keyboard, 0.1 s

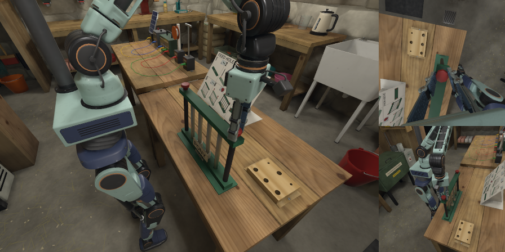R 131 332 368, 0 100 0, -61 0 -79, 33. Base. Camera 621, -1 65 76, 100 1 0

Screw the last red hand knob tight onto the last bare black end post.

> x32
